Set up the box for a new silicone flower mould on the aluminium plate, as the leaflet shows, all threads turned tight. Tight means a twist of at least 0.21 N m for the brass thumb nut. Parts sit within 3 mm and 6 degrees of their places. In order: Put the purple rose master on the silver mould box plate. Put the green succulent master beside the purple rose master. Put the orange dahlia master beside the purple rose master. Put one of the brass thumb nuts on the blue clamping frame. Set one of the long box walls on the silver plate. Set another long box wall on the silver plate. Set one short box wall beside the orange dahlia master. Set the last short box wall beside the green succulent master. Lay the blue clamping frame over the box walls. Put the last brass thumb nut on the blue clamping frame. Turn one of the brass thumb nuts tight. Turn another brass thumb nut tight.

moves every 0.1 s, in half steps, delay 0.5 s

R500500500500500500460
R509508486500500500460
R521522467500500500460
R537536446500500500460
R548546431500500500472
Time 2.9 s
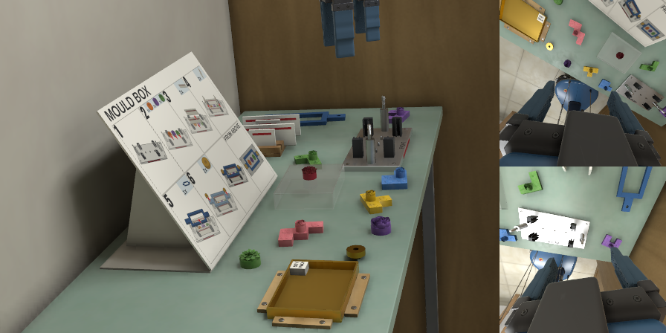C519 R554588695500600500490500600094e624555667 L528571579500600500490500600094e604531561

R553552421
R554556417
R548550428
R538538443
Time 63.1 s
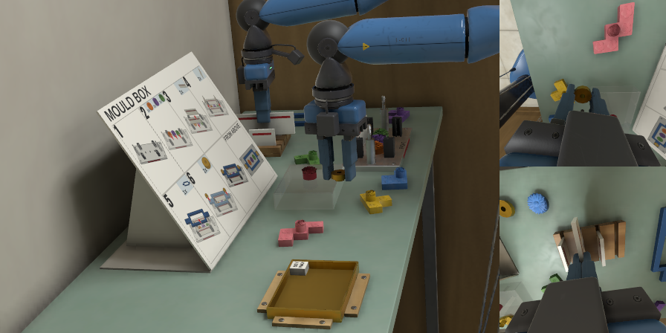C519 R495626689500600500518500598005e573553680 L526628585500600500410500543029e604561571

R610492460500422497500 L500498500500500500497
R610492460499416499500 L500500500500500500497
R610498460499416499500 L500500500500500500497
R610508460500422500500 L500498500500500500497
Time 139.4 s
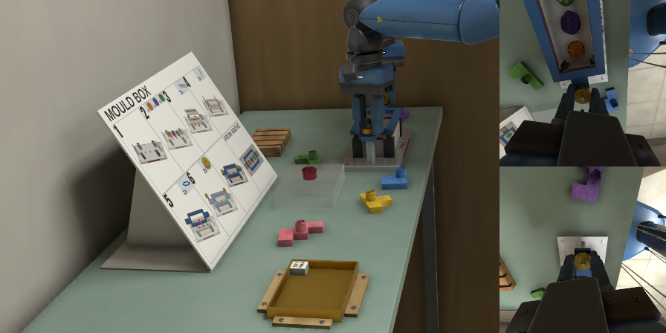C519 R560626694500600500599500485027e640564685 L546626642500600500576500435029e607561592

R501500499500562500500
R501500499
hold
hold
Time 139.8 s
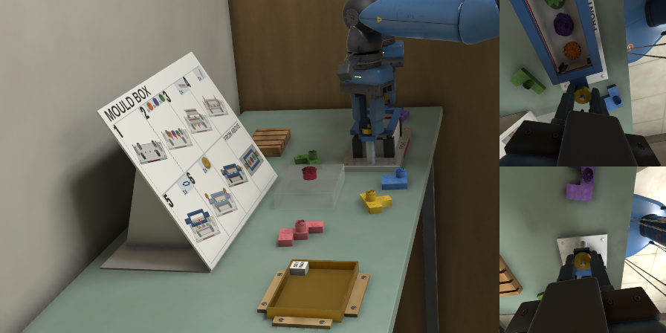C519 R560626694500600500597500477027e640564685 L546626642500600500573499432028e607561592

R501500499500502500517 L499498501500502500518
hold
hold
hold
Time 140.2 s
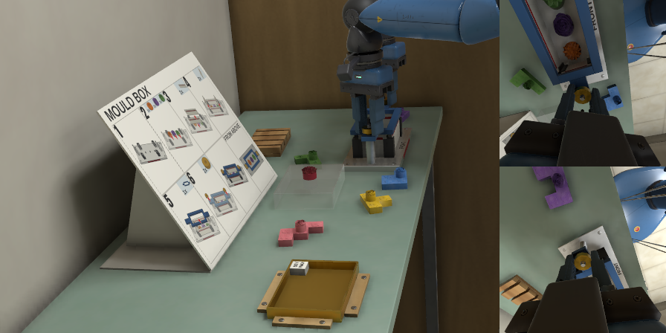C519 R560626694500600500584500445029e640564685 L546626642500600500573500431028e607561592

R500498500 L500500500500502500500
hold
R500488500 L501488499
R500468500 L501468499
R507452510 L505452490
R519446526 L512446472
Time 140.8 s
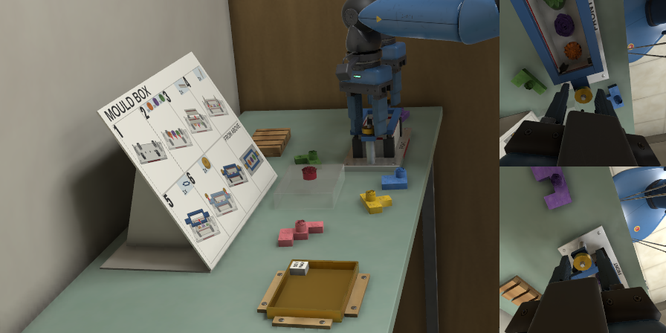C519 R561626694500600500583500445046e640564684 L546626642500600500572500431046e607561592

R531454542 L522456450
R543472555 L531472433
R545486557 L531486430
R538492550 L525492442
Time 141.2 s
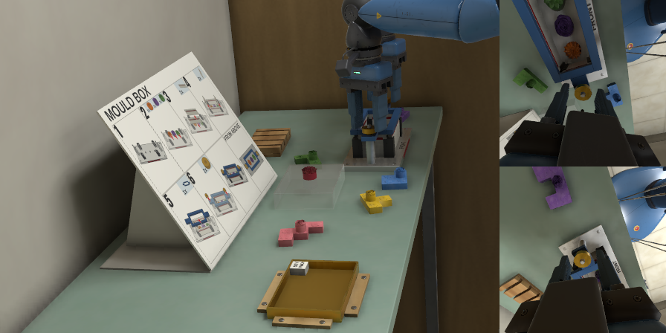C519 R561623694500600500583500445046e640564684 L546623642500600500572500430046e607561592

R524494535 L517496462
R509498516 L508498485
L500500497
hold
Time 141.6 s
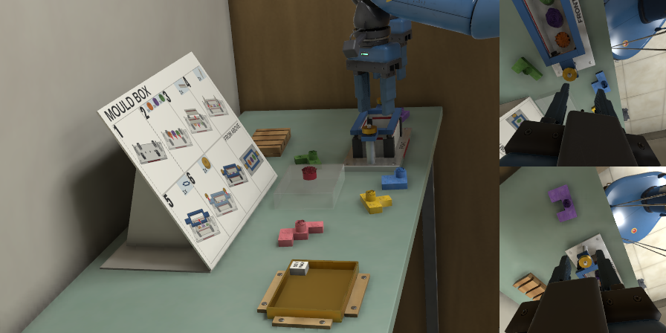C519 R567614703499600500583500445046e644563683 L550613632500600500572500430046e614563585

hold
hold
hold
hold
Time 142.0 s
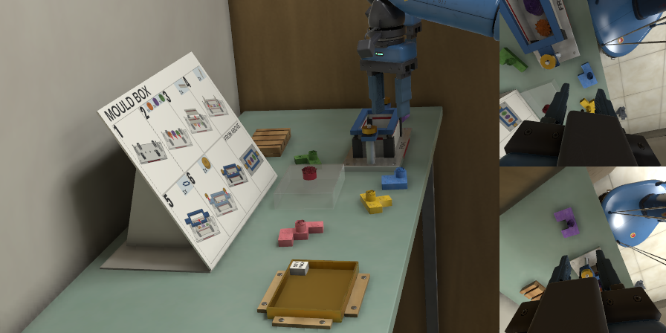C519 R572612710499600500583500445046e646563680 L554612624500600500572500430046e620564580

hold
hold
hold
hold
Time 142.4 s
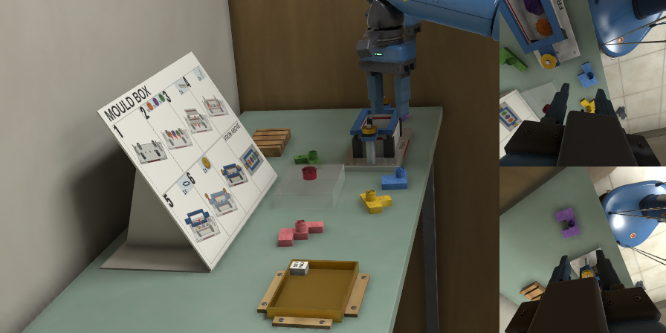C519 R572612710500600500583500445046e646563680 L554612624500600500572500430046e620564580

hold
hold
hold
hold
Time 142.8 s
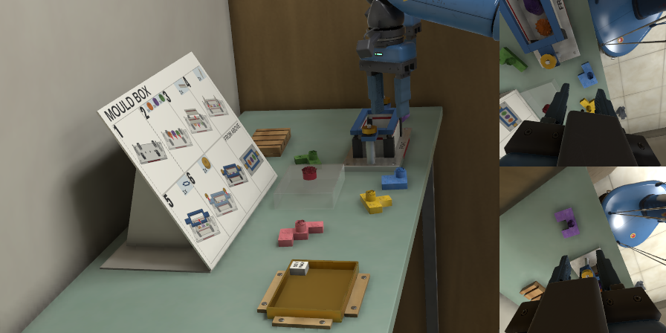C519 R572612710500600500583500445046e646563680 L554612624500600500572500430046e620564580

hold
hold
hold
hold
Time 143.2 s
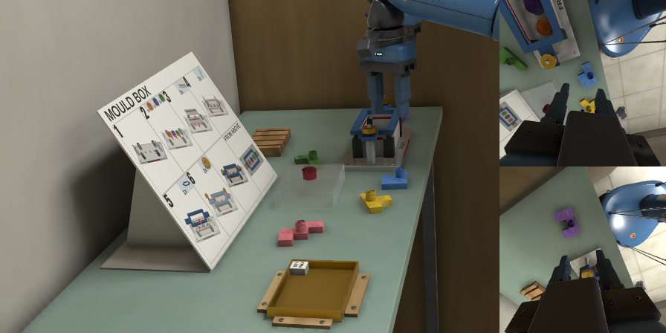C519 R572612710500600500583500445046e646563680 L554612624500600500572500430046e620564580

hold
hold
hold
hold
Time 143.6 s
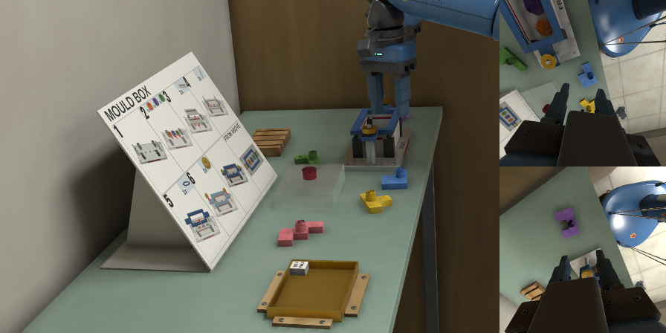C519 R572612710500600500583500445046e646563680 L554612624500600500572500430046e620564580

done
